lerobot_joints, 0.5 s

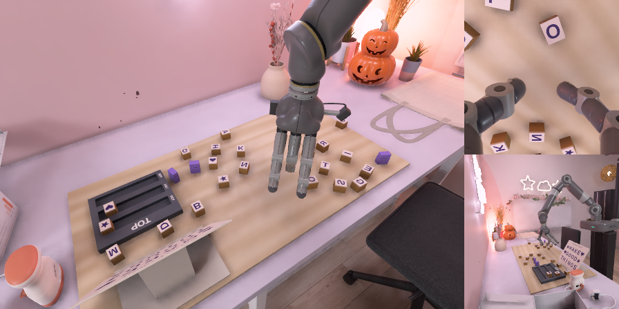R joints 35 38 17 112 -25 40 -145, 522 -172 86, -2 4 -100, -58 81 4, 33, tips 0 -30 176, 30 124 157, 0 27 178, -30 123 159. Torso joints 764. Base. Camera 244 214 510, 61 -44 -66, -62 -78 -5
{"j1.pos": 35.3, "j2.pos": 37.8, "j3.pos": 16.7, "j4.pos": 112.0, "j5.pos": -25.3, "j6.pos": 39.6, "j7.pos": -144.9, "grip.pos": 22, "thumb_x.pos": 0.0, "thumb_y.pos": -29.7, "thumb_z.pos": 176.3, "index_x.pos": 30.3, "index_y.pos": 124.4, "index_z.pos": 157.2, "middle_x.pos": 0.0, "middle_y.pos": 27.1, "middle_z.pos": 178.3, "ring_x.pos": -30.3, "ring_y.pos": 122.8, "ring_z.pos": 158.8, "t1.pos": 764.4, "forward.pos": 0.0, "left.pos": 0.0, "turn_left.pos": 0.0}

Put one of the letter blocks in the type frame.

{"j1.pos": 45.0, "j2.pos": 39.2, "j3.pos": 14.6, "j4.pos": 111.3, "j5.pos": -24.4, "j6.pos": 38.7, "j7.pos": -149.1, "grip.pos": 22, "thumb_x.pos": 0.0, "thumb_y.pos": -29.4, "thumb_z.pos": 176.2, "index_x.pos": 30.3, "index_y.pos": 124.5, "index_z.pos": 157.5, "middle_x.pos": 0.0, "middle_y.pos": 27.1, "middle_z.pos": 178.3, "ring_x.pos": -30.3, "ring_y.pos": 124.9, "ring_z.pos": 156.7, "t1.pos": 764.4, "forward.pos": 0.1, "left.pos": 0.0, "turn_left.pos": 0.0}
